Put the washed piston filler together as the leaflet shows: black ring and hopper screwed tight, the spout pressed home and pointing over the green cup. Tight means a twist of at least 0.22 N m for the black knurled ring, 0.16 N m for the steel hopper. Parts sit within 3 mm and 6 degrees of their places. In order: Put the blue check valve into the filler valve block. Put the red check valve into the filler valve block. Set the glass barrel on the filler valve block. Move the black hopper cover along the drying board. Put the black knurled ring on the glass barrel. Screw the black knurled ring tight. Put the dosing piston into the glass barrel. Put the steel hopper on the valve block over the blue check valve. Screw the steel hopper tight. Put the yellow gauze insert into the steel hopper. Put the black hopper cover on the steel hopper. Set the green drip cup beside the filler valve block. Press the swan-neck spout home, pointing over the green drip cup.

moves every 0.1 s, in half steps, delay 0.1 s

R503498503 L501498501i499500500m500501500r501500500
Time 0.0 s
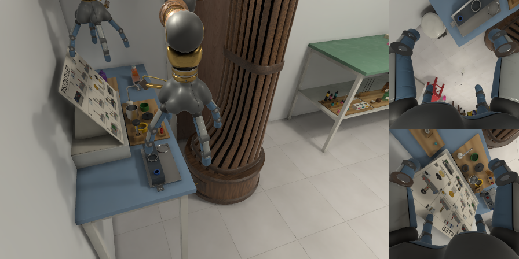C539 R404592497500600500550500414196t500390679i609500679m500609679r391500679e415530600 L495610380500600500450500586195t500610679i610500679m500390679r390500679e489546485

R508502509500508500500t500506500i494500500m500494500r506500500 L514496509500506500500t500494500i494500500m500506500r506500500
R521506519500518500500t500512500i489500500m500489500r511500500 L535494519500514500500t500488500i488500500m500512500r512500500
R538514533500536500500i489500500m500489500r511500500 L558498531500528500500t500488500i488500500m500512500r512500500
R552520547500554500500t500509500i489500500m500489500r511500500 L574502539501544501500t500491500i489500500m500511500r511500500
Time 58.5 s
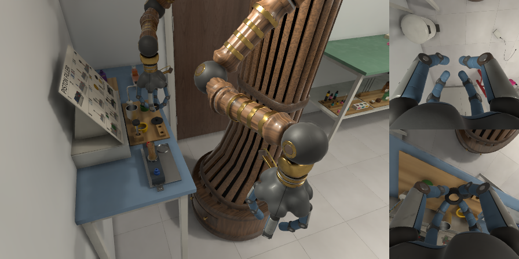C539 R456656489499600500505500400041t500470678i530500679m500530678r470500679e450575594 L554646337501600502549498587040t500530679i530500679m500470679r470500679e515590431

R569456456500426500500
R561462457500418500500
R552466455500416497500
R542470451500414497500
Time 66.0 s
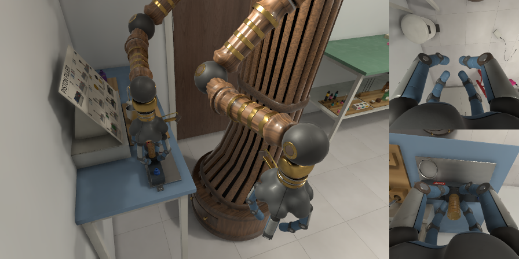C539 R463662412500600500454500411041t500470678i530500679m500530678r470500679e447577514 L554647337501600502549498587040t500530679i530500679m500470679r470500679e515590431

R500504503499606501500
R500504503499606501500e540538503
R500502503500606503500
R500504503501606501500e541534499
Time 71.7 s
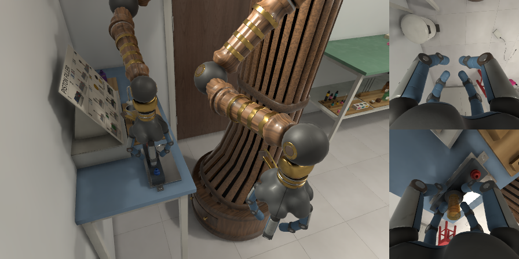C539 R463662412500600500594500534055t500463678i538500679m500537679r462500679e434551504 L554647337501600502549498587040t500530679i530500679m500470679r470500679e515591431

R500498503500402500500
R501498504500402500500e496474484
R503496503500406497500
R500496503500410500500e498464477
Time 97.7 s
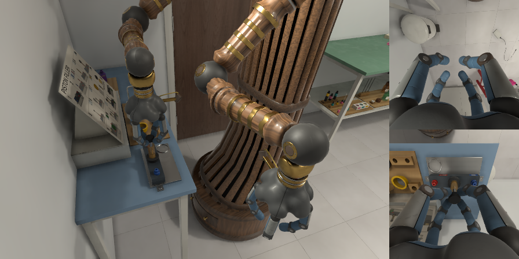C539 R462641412500600500456500410025t500478678i523500678m500523678r479500678e441569514 L554647337501600502549498587040t500530679i530500679m500470679r470500679e515590431

R501530504
R503522503
hold
hold
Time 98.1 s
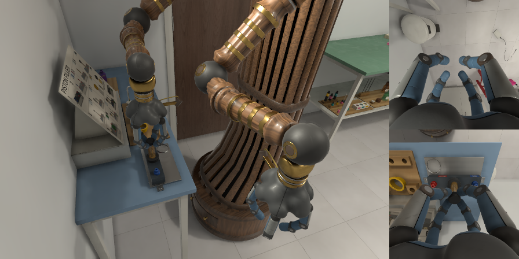C539 R462644412499600500456499410025t500478678i523500678m500523678r479500678e442571515 L554646337501600502549498587040t500530679i530500679m500470679r470500679e515590431

R503510503t500518490i474500485m500473484r527500484
R503500503t500506497i491500496m500490496r510500496
R503500503t500499500i501500500m500501500r499500500
R503500503t500499500
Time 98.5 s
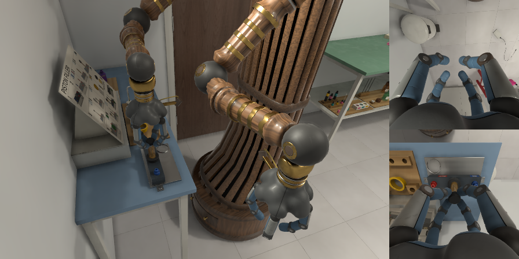C539 R462644412500600500456500410026t500478678i524500678m500523678r478500679e442571515 L554647337501600502549498587040t500530679i530500679m500470679r470500679e515590431

Rt500499499i501500499m500502499r499500499
Rt500498499i501500499m500502499r498500499
Rt500495500i505500500m500505500r493500500
R503494503t500487500i513500500m500513500r486500500
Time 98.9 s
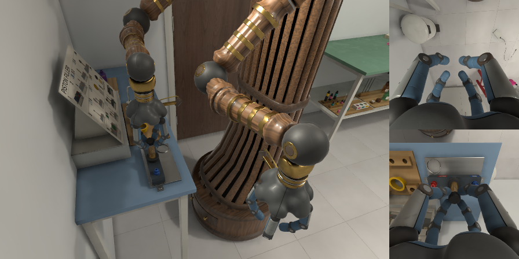C539 R462644412500600500456500410031t500475678i526500678m500526678r476500678e442571515 L554647337501600502549498587040t500530679i530500679m500470679r470500679e515590431

R501478504t500484501i517500501m500516501r482500501
R500462506t500486501i514500501m500515501r485500501
R496454513e484482504
R490454524t500496500r496500500e480482517
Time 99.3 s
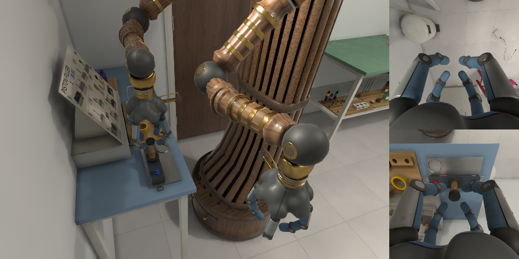C539 R463640413500600500456500410061t500460679i541500679m500540679r460500679e441570515 L554647337501600502549498587040t500530679i530500679m500470679r470500679e515590431

R477468551e480492545
R465484576i501500500e479502573
R453496598e480508594
R447504610e484510607
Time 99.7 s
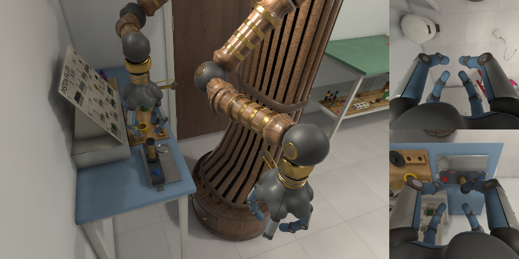C539 R458633423499600499456499410069t500456679i544500679m500544679r456500679e437568525 L554647337501600502549498587040t500530679i530500679m500470679r470500679e515590431

R447508612e490506613
R447506612e494502612
R446504614e500496612
R447502612e504492608
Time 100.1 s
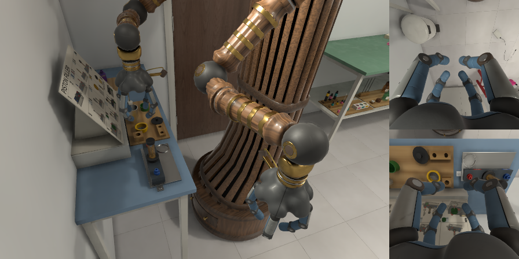C539 R446634447499600499456499410069t500456679i544500679m500544679r456500679e435570551 L554646337501600502549498587040t500530679i530500679m500470679r470500679e515590431

R450502604e507488599
R455504594e509488586
R464506577e510488568
R472510560
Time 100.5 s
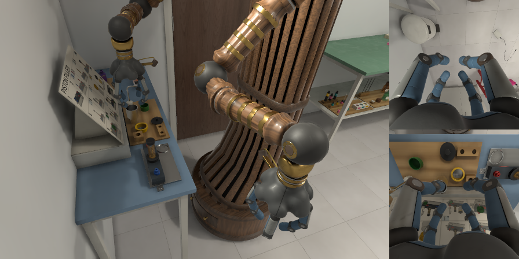C539 R435635470499600499456499410069t500456679i544500679m500544679r456500679e437568575 L554646337501600502549498587040t500530679i530500679m500470679r470500679e515590431

R484514538
R493516518
R498508507
R501502501
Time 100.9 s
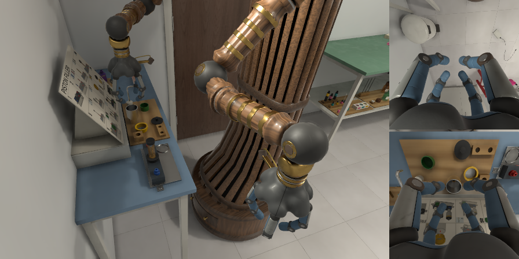C539 R431638479500600499456499410069t500456679i544500679m500544679r456500679e439567584 L554646337501600502549498587040t500530679i530500679m500470679r470500679e515590431

hold
hold
hold
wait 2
R503498497
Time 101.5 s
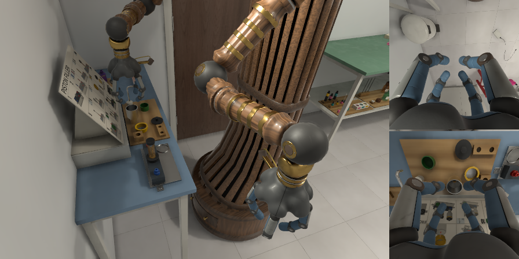C539 R430638480500600500456500410069t500456679i544500679m500544679r456500679e440567584 L554646337501600502549498587040t500530679i530500679m500470679r470500679e515590431

hold
hold
hold
R503512500
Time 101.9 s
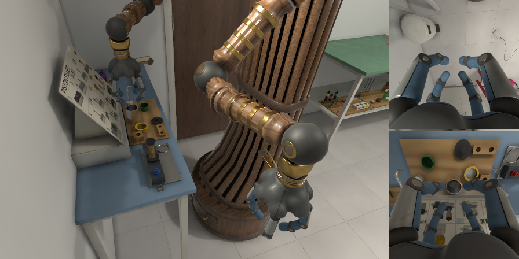C539 R430638479500600500456500410069t500456679i544500679m500544679r456500679e439567583 L554646337501600502549498587040t500530679i530500679m500470679r470500679e515590431

R504528499
R504540499
R501544499
R500538500
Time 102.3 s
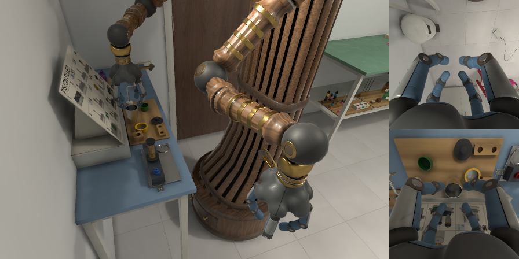C539 R431644479500600500456500410069t500456679i544500679m500544679r456500679e441570583 L554646337501600502549498587040t500530679i530500679m500470679r470500679e515590431

R501530501
R503522500
R503518500500500500500
R503510500
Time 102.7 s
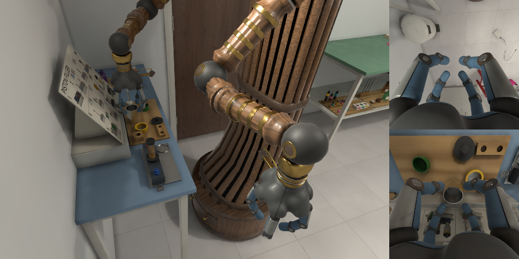C539 R431652479500600500456500410069t500456679i544500679m500544679r456500679e443572582 L554646337501600502549498587040t500530679i530500679m500470679r470500679e515590431

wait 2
Rt500502500i497500500m500497500r503500500
R501498501t500505500i495500500m500494500r505500500
Ri495500500r505500500
Rt500505500i495500500m500494500r505500500
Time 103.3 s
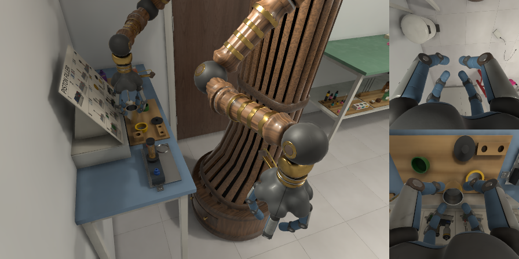C539 R431653479500600500456500410065t500458679i542500679m500542679r458500679e443573582 L554646337501600502549498587040t500530679i530500679m500470679r470500679e515590431

Rt500504500i495500500m500494500r505500500
Rt500504500i495500500m500494500r505500500
Rt500499500i495500500m500494500r505500500
Ri494500500m500494500r501500500
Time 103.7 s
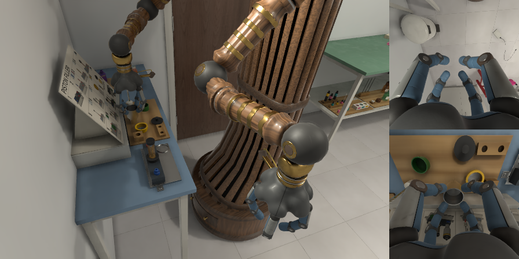C539 R431653479500600500456500410054t500462679i537500679m500536679r463500679e443573582 L554646337501600502549498587040t500530679i530500679m500470679r470500679e515590431

Rt500505498i493500497m500493497r507500497
Rt500516494i481501491m500481491r521501491
Rt500525489i468501482m500469481r533501482
Rt500526488i465500480m500465479r536500480
